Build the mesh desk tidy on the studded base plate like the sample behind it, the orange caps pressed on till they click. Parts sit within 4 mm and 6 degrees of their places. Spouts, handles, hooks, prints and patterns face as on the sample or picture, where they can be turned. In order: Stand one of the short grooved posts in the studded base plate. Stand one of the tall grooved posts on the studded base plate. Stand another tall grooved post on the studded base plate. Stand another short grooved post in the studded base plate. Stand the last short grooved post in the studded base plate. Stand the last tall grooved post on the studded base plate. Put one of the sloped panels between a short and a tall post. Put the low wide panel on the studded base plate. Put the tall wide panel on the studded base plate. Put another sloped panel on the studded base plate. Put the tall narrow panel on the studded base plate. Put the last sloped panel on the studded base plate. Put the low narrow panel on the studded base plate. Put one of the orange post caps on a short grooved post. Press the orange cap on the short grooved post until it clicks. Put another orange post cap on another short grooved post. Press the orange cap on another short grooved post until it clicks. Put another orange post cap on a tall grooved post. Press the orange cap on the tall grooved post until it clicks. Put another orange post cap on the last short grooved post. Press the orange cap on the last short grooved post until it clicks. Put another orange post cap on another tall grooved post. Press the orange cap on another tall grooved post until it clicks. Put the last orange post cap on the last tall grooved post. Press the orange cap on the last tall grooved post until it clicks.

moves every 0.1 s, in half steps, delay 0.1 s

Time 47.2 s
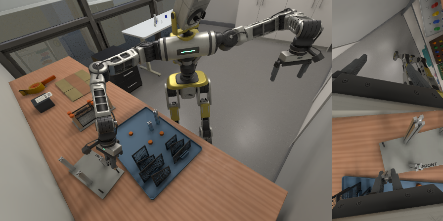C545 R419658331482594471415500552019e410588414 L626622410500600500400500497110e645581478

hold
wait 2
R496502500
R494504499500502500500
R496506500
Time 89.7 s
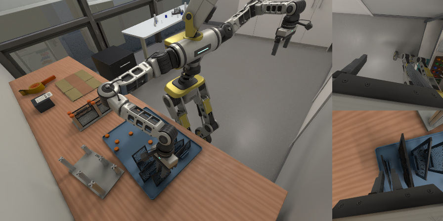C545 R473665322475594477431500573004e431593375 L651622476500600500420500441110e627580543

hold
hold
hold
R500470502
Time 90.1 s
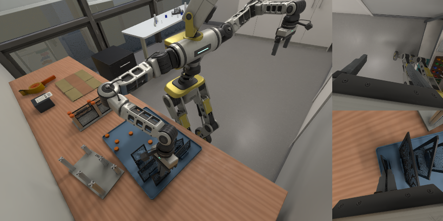C545 R474665322475594476431500573002e431593375 L651622476500600500420500441110e627580543

R498438502
R496428502
R490434503
R478430502500498500500
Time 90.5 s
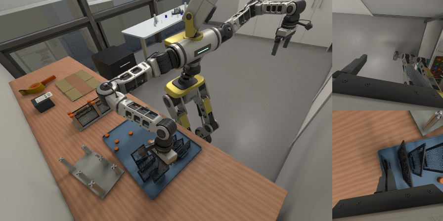C545 R473655322475594477431500573002e429593377 L651622476500600500420500441110e627580543

R462424503500496500500
R441426507500494500500
R425436509500492500500
R413448510500492500500e465538553
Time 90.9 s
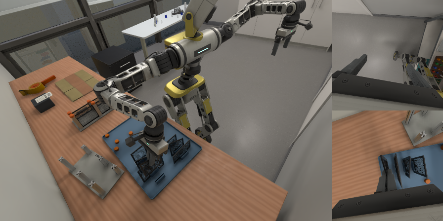C545 R465640323476594476429500571002e424594383 L651622476500600500420500441110e627580543

R407458510500492502500
R405470512500492502500
R400478513500490502500
R398486513500490500500e477520552
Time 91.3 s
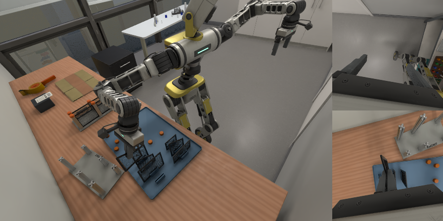C545 R446630326477594474425500566002e417602394 L651622476500600500420500441110e627580543

R399490511500490500500e477502552
R399494511500490502500
R398498513500490502500
R398504513500490500500
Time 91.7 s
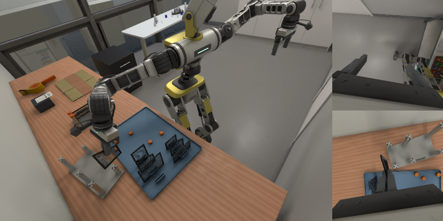C545 R424628328479594473420500560002e413605405 L651622476500600500420500441110e627580543

R401510511500490500500
R409514510500490502500
R423516509500492502500e498512520
R441516507500494502500
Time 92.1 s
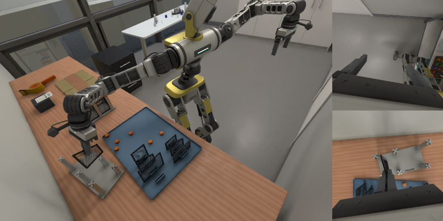C545 R403630331482594471416500554002e411607413 L651622476500600500420500441110e627580543

R459518504
R478514504500498500500
R492510501
hold
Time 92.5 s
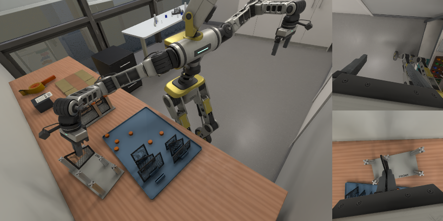C545 R393633332482594471414500551002e410608415 L651622476500600500420500441110e627580543

R500502500
hold
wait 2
R500504498
R500510496500502500500
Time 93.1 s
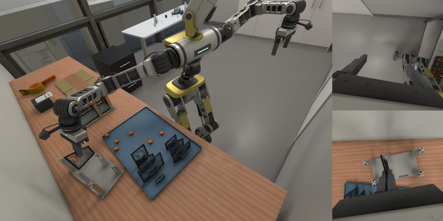C545 R393634332482594471414500551002e410608415 L651622476500600500420500441110e627580543

R500512498
R500510500
R500508500
R500510500
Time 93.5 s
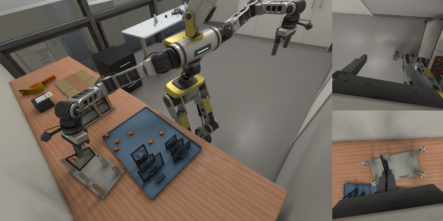C545 R393636332482594471415500552002e410608416 L651622476500600500420500441110e627580543

R500514500
R500514500
R500508500
hold
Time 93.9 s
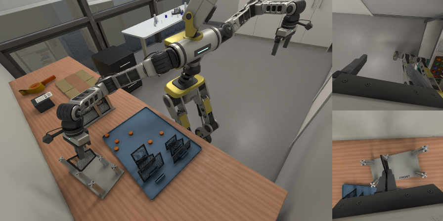C545 R393639332482594471415500552002e410609416 L651622476500600500420500441110e627580543

hold
R500518500
R500538500e501514508
R500560500e503522512
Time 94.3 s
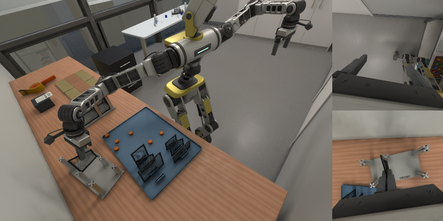C545 R393642332482594471415500552002e410609417 L651622476500600500420500441110e627580543

R500572500
R498578500
R500576500
R500558500e504516504
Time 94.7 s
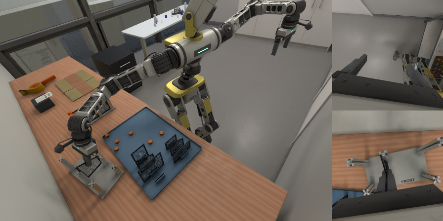C545 R393657332482594471415500552002e411613419 L651622476500600500420500441110e627580543

R500538500e504516502
R500520500
R500510500
R500506500
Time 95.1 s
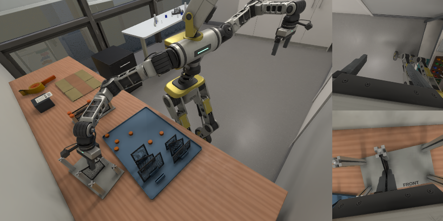C545 R393664332482594471415500552002e411615420 L651622476500600500420500441110e627580543

hold
hold
R500506500500500500520
hold
hold
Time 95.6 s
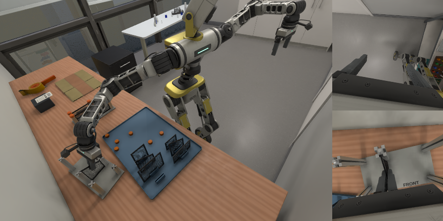C545 R393664332482594471415500552019e411615420 L651622476500600500420500441110e627580543

hold
R500476500500500500492
R500436500
R512420503502500498500e497482494
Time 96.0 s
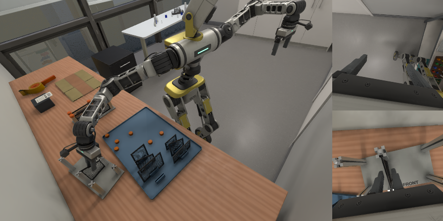C545 R393661332482594471415500552022e411615420 L651622476500600500420500441110e627580543

R536440507504502496500e499490492
R559464511508504495500e501496494
R579476517510506495500e501496490
R595478518511506493500e501494484
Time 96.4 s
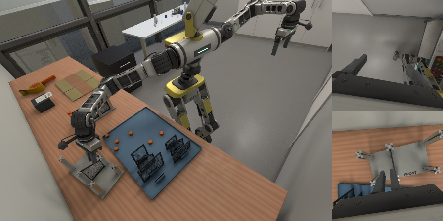C545 R402649334484595475416500554014e411612419 L651622476500600500420500441110e627580543

R603480521513506491500e502492480
R607482521513506491500
R609486522513506489500e500474472
R611490522515506489500e501468466
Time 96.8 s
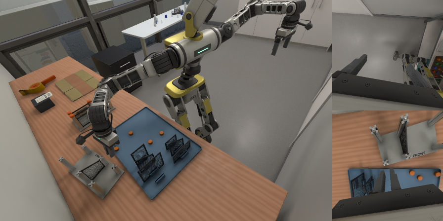C545 R424645338488598483418500558014e411611415 L651622476500600500420500441110e627580543

R611490522515506489500e504462460
R611492522513508489500e508472459
R610496524513508489500
R609500522513506489500
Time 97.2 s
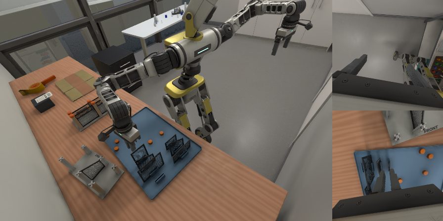C545 R447643343495600494421500562014e412604407 L651622476500600500420500441110e627580543

R609502522513506489500
R609506522513506489500
R611512522513506489500
R609518522511508489500
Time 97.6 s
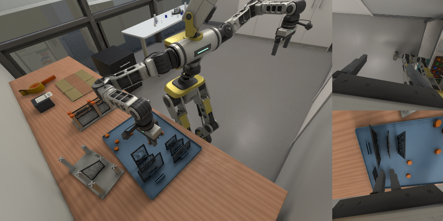C545 R471644347502600503424499565014e416599396 L651622476500600500420500441110e627580543

R605526521511508489500
R593538518511506489500
R577548513509504491500
R553550509505504494500
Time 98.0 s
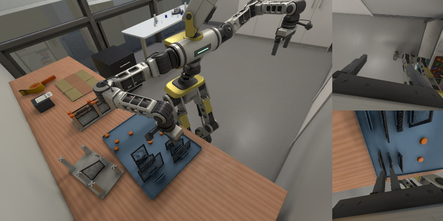C545 R492651352509599511427499569014e424595383 L651622476500600500420500441110e627580543

R530546505502502496500
R512536501
R504522500
R500510500
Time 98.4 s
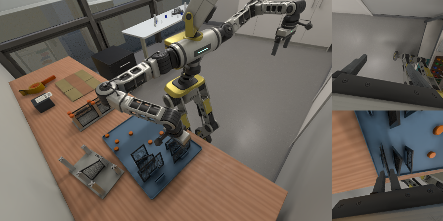C545 R498660353511599513428499570014e428594378 L651622476500600500420500441110e627580543

hold
hold
hold
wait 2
R502514498
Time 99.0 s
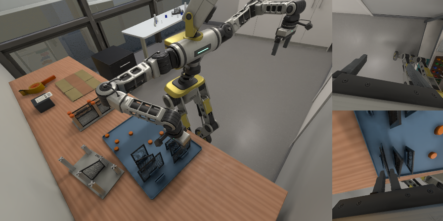C545 R498660353512599513428500570014e428594378 L651622476500600500420500441110e627580543

R502530496500500498500
R500540496
R500540498
R500532500
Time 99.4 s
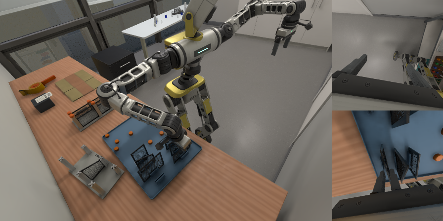C545 R498667352512598513428500570014e429595377 L651622476500600500420500441110e627580543

R500522500
R500512500
hold
hold
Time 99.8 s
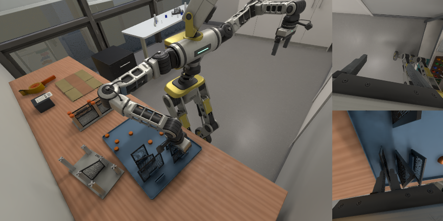C545 R498671352512598513428500570014e430595376 L651622476500600500420500441110e627580543

R500498500500500500486
hold
hold
hold
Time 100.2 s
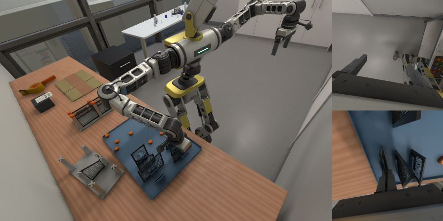C545 R498671352512598513428500570002e430595376 L651622476500600500420500441110e627580543

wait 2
R500480500
R500456500
R500430500
R500414500
